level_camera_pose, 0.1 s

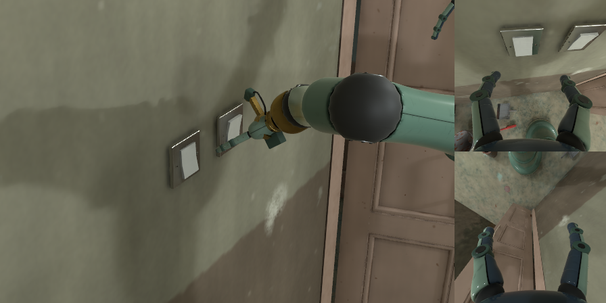R 428 432 1331, 0 100 0, -98 0 -21, 83, tips 0 -50 96, 0 49 97. L 21 570 1158, -58 62 54, 68 0 73, 71, tips 0 42 97, 0 -40 98. Camera 1930, 0 45 89, 100 -1 0
R607608583500600500402500479083t500500500i500500500 L505642540442562554568500573071t500500500i500500500

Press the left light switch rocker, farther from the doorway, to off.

L510638537443562554568500573083t500508499i500491499
